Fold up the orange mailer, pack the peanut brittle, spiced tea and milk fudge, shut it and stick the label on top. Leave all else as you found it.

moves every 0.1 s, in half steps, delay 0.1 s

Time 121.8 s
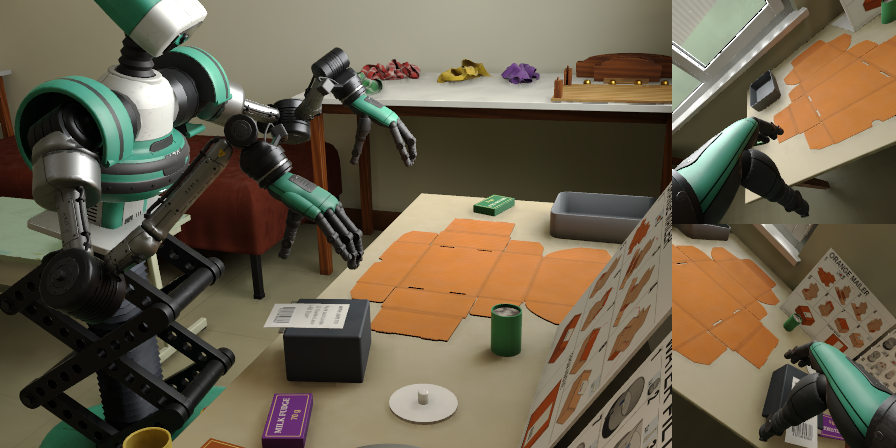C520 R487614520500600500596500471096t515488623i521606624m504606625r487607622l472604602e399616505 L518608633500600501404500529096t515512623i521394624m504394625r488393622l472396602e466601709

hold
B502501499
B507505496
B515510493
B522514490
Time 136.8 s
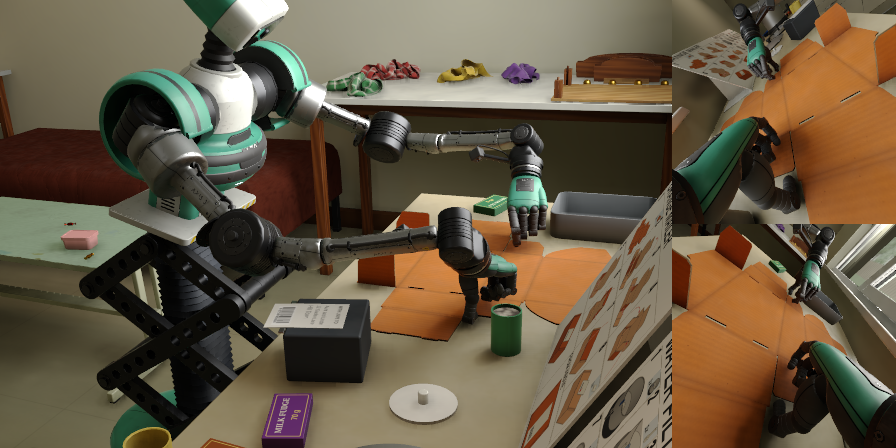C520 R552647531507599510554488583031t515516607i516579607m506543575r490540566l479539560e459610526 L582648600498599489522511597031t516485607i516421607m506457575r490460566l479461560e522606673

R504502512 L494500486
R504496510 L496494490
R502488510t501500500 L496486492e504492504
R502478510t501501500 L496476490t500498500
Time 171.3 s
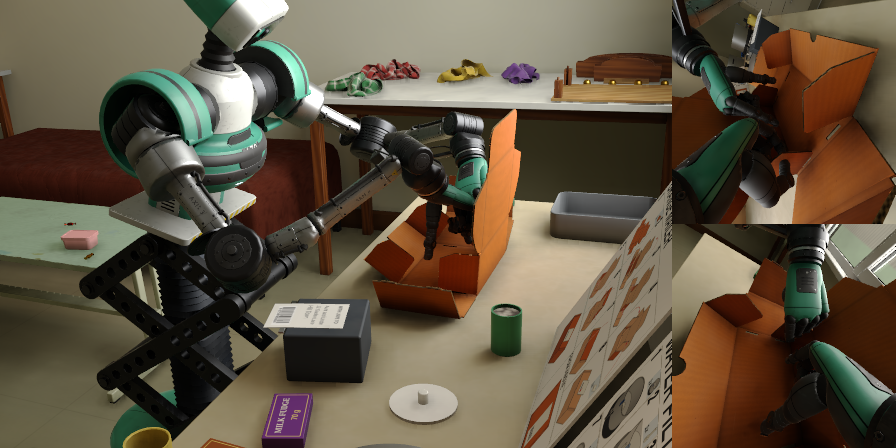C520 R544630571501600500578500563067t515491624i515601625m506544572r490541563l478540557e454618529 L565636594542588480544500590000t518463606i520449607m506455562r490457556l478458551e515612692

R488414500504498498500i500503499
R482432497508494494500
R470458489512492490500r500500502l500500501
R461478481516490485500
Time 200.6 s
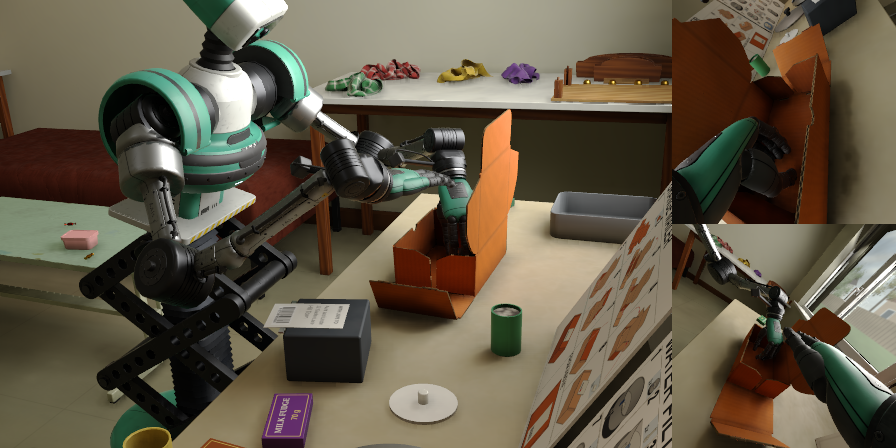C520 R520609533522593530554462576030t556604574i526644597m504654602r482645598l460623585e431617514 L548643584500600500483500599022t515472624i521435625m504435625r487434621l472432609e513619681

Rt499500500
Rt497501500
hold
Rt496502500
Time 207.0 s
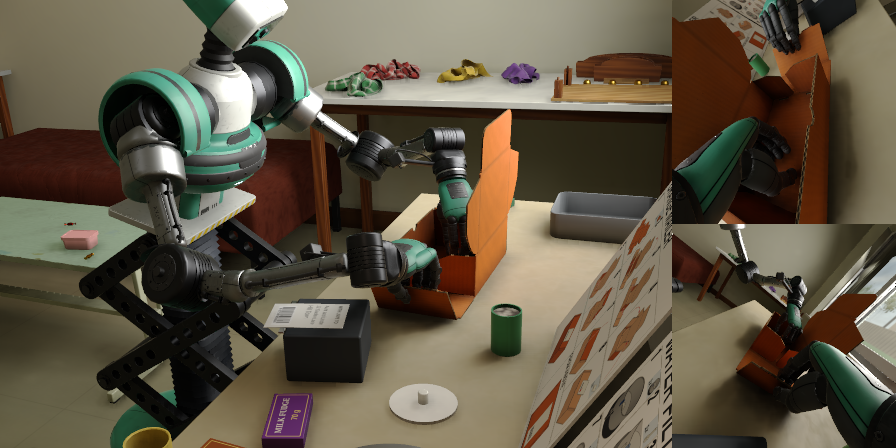C520 R521634524520589540539455581000t515538624i521551625m504552625r487551622l472551610e433620518 L548643584500600501484499599022t515472624i521434625m504435625r487434621l472432609e513619680

R506478510494500504500t505536480i497480490m501490495r501494497l501497499
R511464516490500504500
R513456522488500506500i498480490 Lt501500500
R515452526488502506500
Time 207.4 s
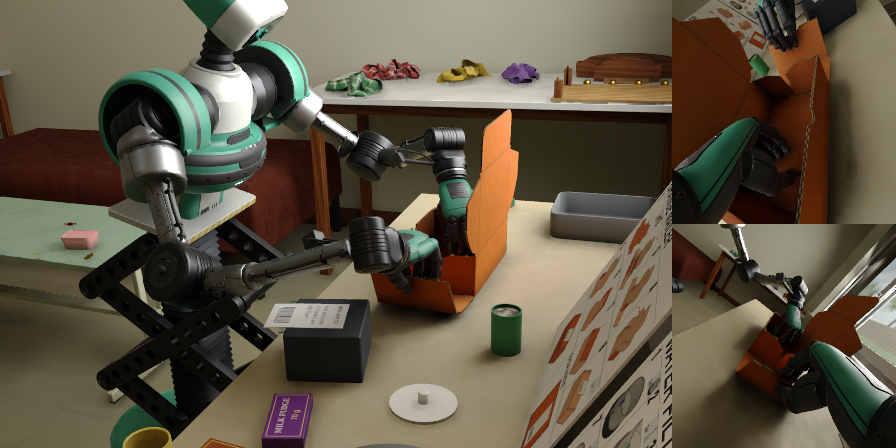C520 R522630526518591537539459583000t516539624i522551625m505551624r488551622l472551610e434619517 L548643584500600501484499599022t515472624i521434625m504435625r487434621l472432609e513619680

R517454531488502506500
R521458535488502506500
R523462539488502506500 Lt500497500
R523468541488502506500l502495498 Lt501493499i500502500m500502500
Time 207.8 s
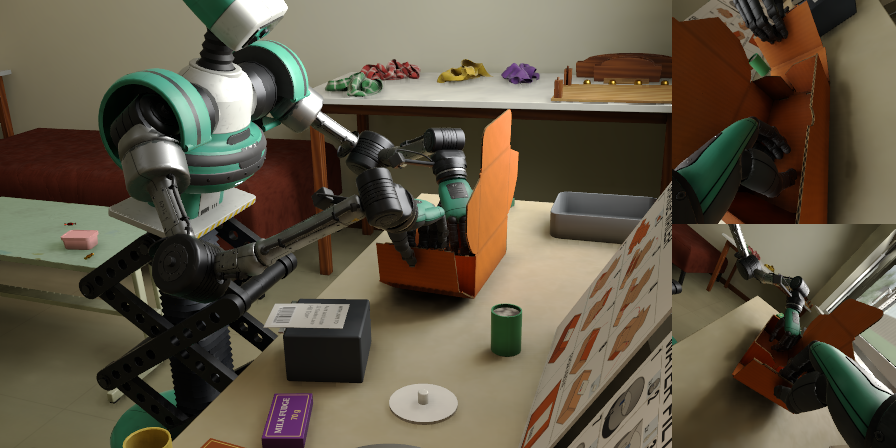C520 R524620532513595527541469586000t515539624i521550625m504551624r488551622l472552610e439615516 L548643584500600501484499599023t515472624i521434625m504435625r487434621l472432609e513619680

R523472543488502506500 Lt501488497i500505499m500503499
R526478547488504506500
R528484549490504506500 Lt501490497i500503499
R530490551488502506500 Lt500502501i500496501m500497501
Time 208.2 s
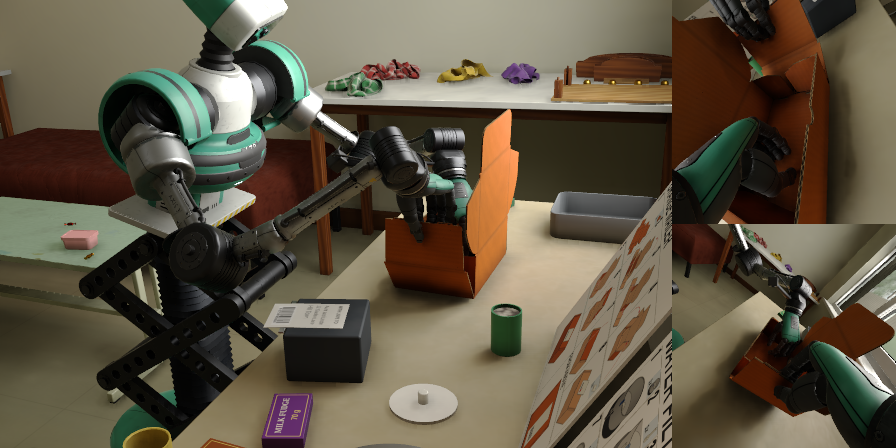C520 R529614541509598518542480589000t515539624i521550625m504551624r488551622l472553610e446612517 L548643585500600501483499599018t515470624i521438624m504437624r487434621l472432609e513619681

R530498551486502508500
R528504549486504508500 Lt500503502
R525508543488504506500i499481490l503493497
R515510522 L500522500i500498501
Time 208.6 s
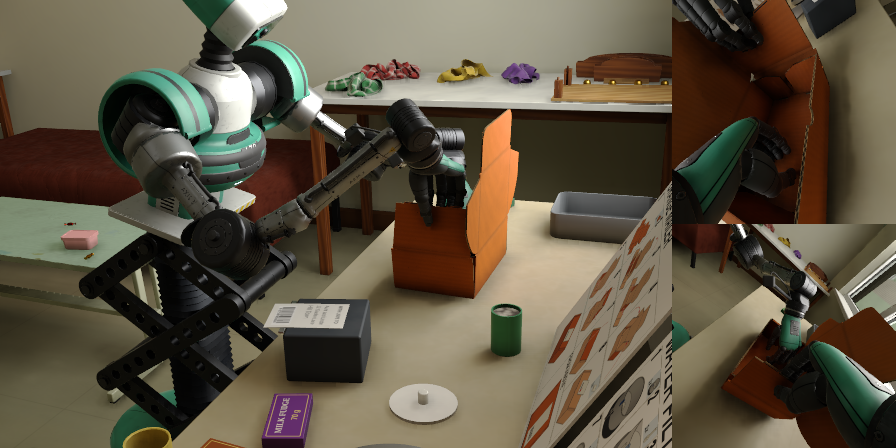C520 R534611552503600506543494590000t515539624i521550625m504551624r488551622l472553610e456607521 L548643584500600500484500599022t515472624i521435625m504435625r487434621l472432609e513619680

R498510488506504498500m500492496l504493497
R483510457516504493500 Li500501500
R474514437522504489500
R470522427524502489500
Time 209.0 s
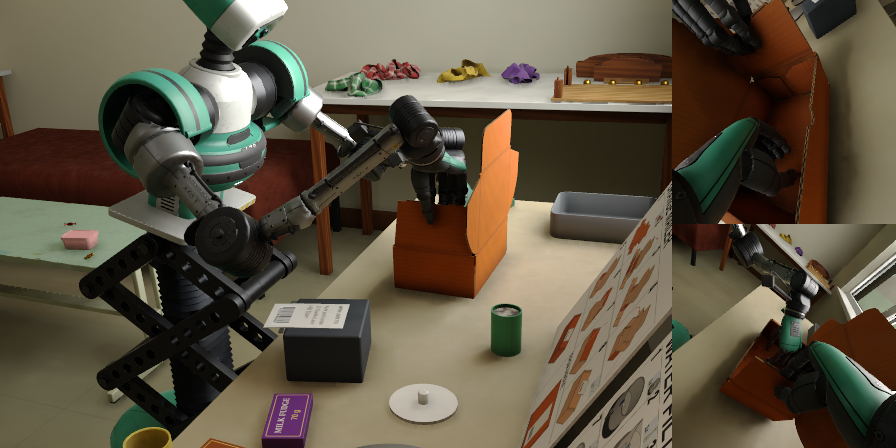C520 R533611550504600508543491590000t515539623i520551625m503551625r487552622l472554610e454608520 L548643584500600500484500599023t514472625i521434626m504435625r487434621l472432609e513619680

R470530427526502489500
R474534437524504489500 Lt502501500
R480530451518504491500
R489522466512502496500
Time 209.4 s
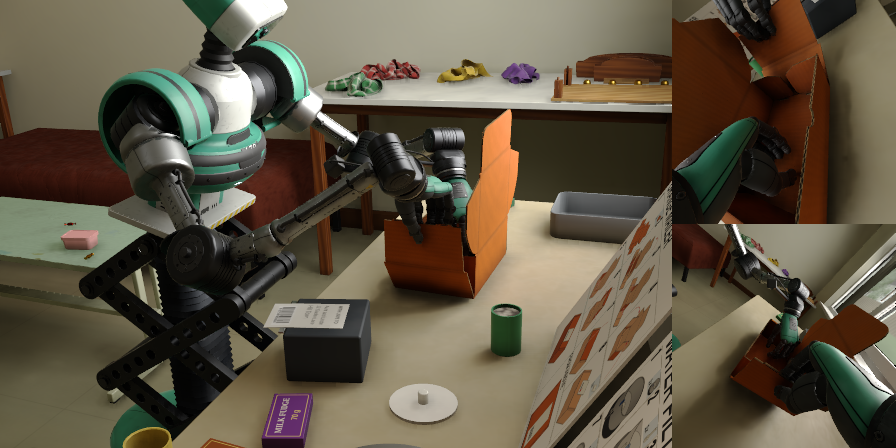C520 R526616536513596526541471586000t515539623i520550625m503551625r488552622l472552610e441614516 L548643584500600500484500599023t514473624i521435625m504435625r487434621l472432609e513619680

R495512482 Lt502500501i500499500
Rt505535481l502496498
hold
Lt502500501
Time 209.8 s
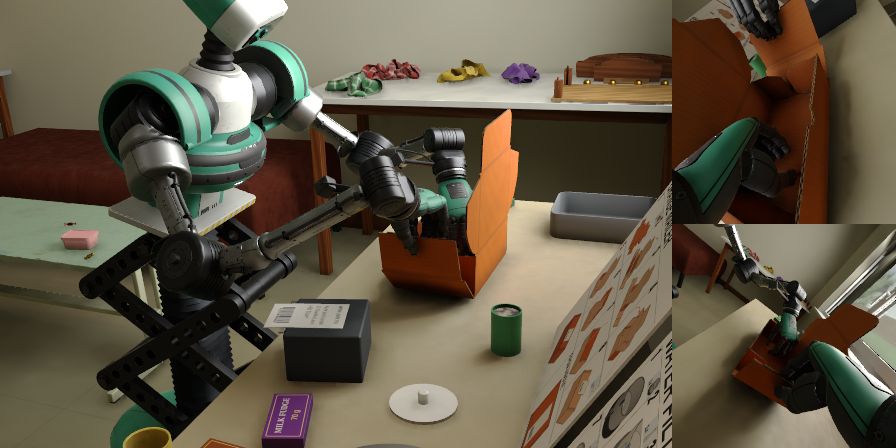C520 R525618533514595529540468586000t515539623i520550625m503551625r488551622l472551609e440615516 L548643584500600500484500599023t515472624i521434625m504435625r487434621l472432609e513619680

R504504498t502519493i500490496m501496498r500497499l501498499
Rt501500500i500499500m500499500r500499500l501500500
Rt500499500i500501500m500501500r500501500l500501500
Rt500499500i499502500m500502500r500502500l500502500 Lt502500500
